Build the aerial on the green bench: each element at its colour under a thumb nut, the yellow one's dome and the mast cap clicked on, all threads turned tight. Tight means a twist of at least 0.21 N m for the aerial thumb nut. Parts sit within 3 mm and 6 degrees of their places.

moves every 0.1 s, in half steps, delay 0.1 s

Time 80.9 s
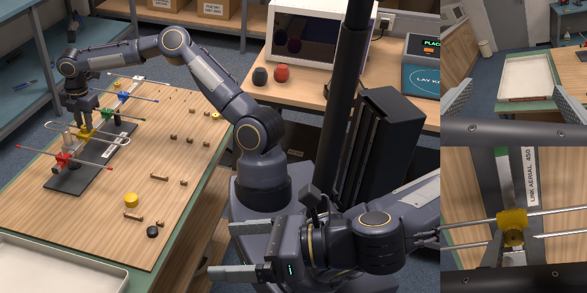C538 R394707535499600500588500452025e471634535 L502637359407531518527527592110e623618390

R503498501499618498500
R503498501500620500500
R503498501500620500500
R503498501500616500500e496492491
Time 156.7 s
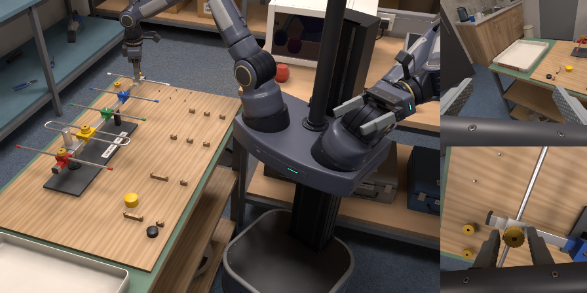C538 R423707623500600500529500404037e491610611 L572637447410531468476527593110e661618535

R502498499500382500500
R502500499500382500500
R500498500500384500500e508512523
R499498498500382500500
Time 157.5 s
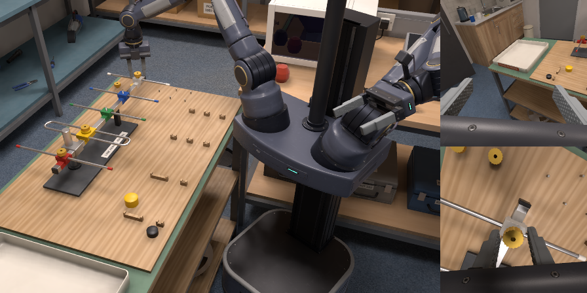C538 R423707623500600500592500538037e493614619 L572637447410531468476527593110e661618535

R502498499500388500478
R501500497500422500500
R501500497500460500500
R502498499500484500500
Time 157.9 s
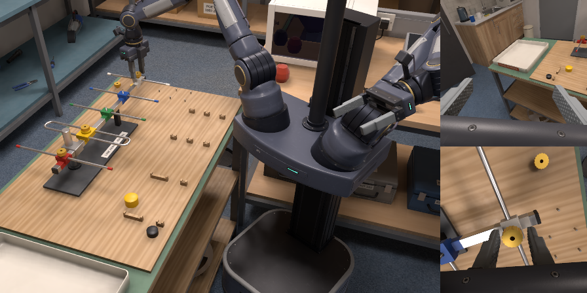C538 R423707623500600500549500587036e495616622 L572637447410531468476527593110e661618535

hold
R503498501
hold
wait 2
R503498501500548500500
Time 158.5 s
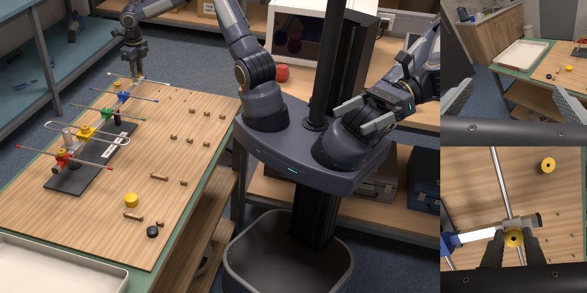C538 R423707623500600500545500589025e495617622 L572637447410531468476527593110e661618535

R503498501500594500500e496488486
R503498501500616500500
R503498501500620500500
R503498501500618500500
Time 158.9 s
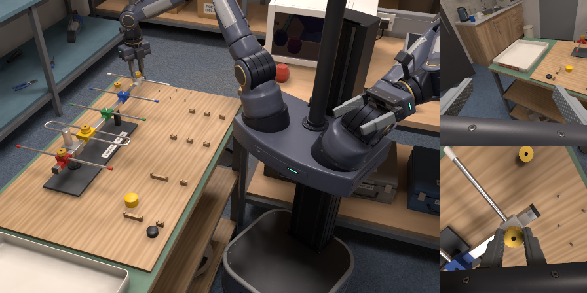C538 R423707623500600500583500555025e494615620 L572637447410531468476527593110e661618535

R503498501500620500500
R503498501502620499500e494490480
R503498501502618499500
R503498501502618499500
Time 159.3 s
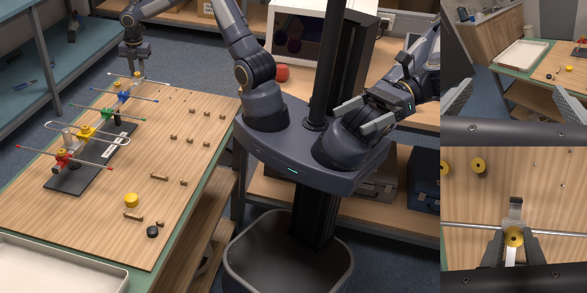C538 R423707623500600499597500475025e492612615 L572637447410531468476527593110e661618535

R503498501502620499500
R503498501502618499500
R503498501502618499500e493494485
R503498501502616499500
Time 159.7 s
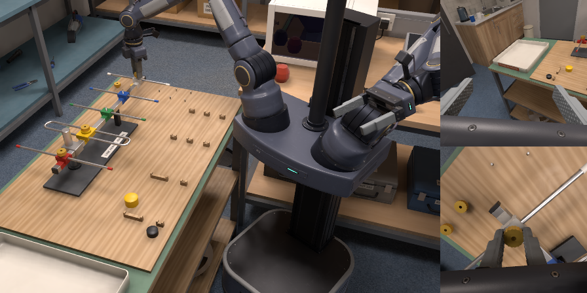C538 R423707623500600500546500411025e490610611 L572637447410531468476527593110e661618535

R503498501502618499500
R503498501502618499500
R503500501500616500500
R503500501500620500500
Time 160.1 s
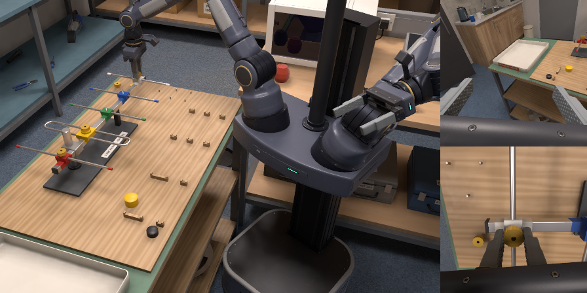C538 R423707623499600500466500406025e489608607 L572637447410531468476527593110e661618535

R503500501499618498500e493498490
R503500501499616498500
R503500501500618500500
R503500501502616499500
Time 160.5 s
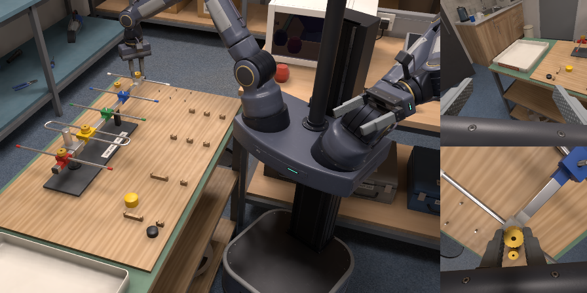C538 R423707623500600500407499463025e487608604 L572637447410531468476527593110e661618535

R503500501502618499500
R503500501500618500500e493500490
R503500501500618500500
R503500501499620498500
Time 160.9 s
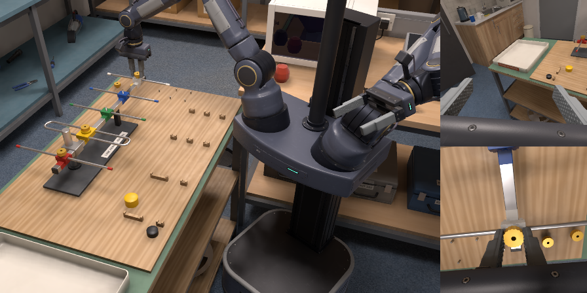C538 R423707623499600500415499553025e486607601 L572637447410531468476527593110e661618535

R503500501499610498512
R503500501500574500500
R503500501500534500500
R503500501499512498500
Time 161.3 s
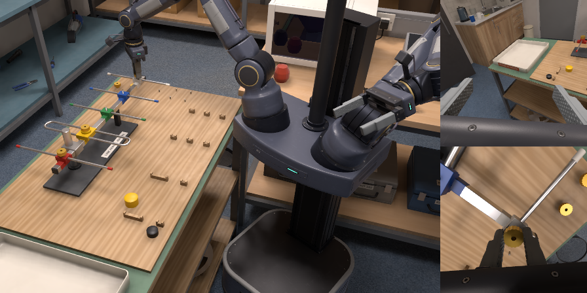C538 R424708623499600500463500593033e485607598 L572637447410531468476527593110e661618535

R501498497500500500500
R501498497500458500500
R501498497500412500500e507502515
R502498499500386500500
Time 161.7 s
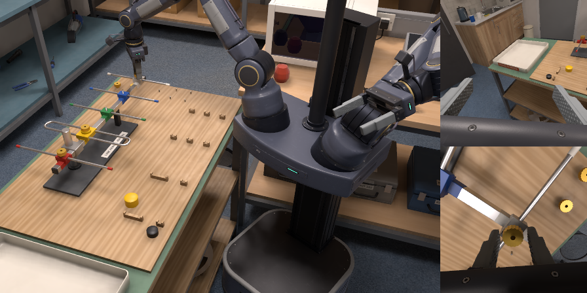C538 R424708623500600500457500590037e485607599 L572637447410531468476527593110e661618535

R500498500500380500500
R500498500500380500500
R502498499500384500500
R502498499500382500500e510504520
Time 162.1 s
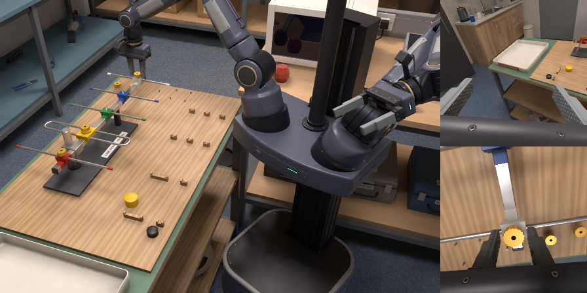C538 R423708623500600500405500530037e486607602 L572637447410531468476527593110e661618535

R502498499500382500500
R500498500500384500500
R502498499500382500500
R502498499500382500500
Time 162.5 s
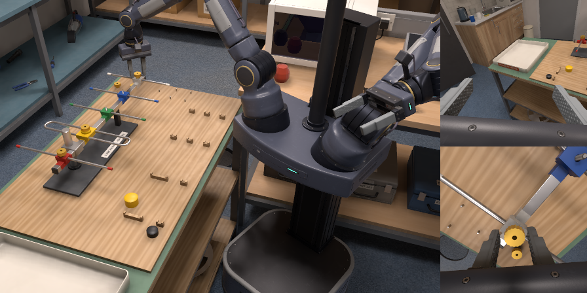C538 R423707623500600500420500440037e488608606 L572637447410531468476527593110e661618535

R502500499500384500500e508506519
R501498497500386500500
R502498499500382500500
R501498497500382500500
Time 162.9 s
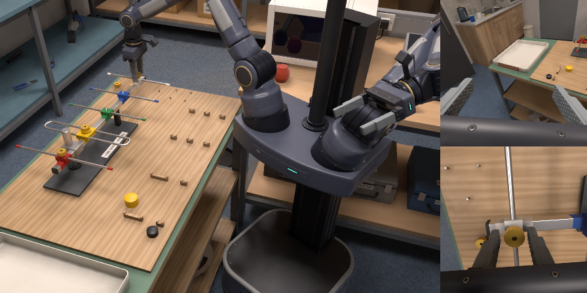C538 R424707623500600500479500402037e489609608 L572637447410531468476527593110e661618535

R502500499500382500500e507510522
R500498500500382500500
R500498500500384500500
R502498499500384500500
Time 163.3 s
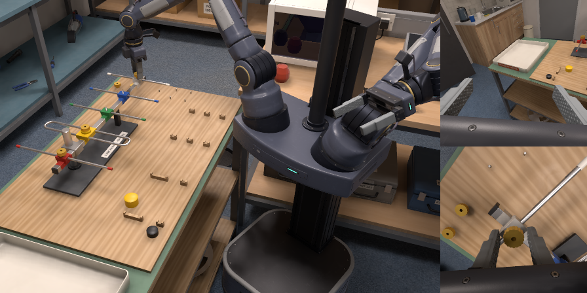C538 R423707623500600500567500426037e491611613 L572637447410531468476527593110e661618535

R502498499500382500500
R502498499500382500500e509512525
R499498498500382500500
R502500499500380500500
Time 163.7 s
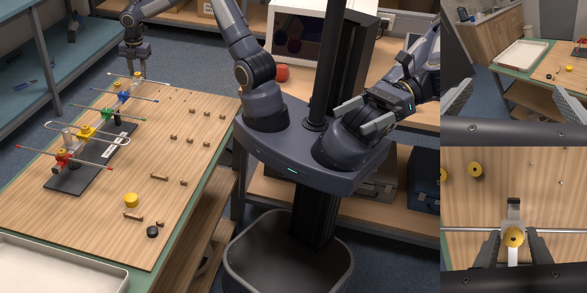C538 R424707623500600500599500488037e492612616 L572637447410531468476527593110e661618535

R502498499500382500500
R502498499500384500500e509516525
R500498500500390500478
R500500500500422500500
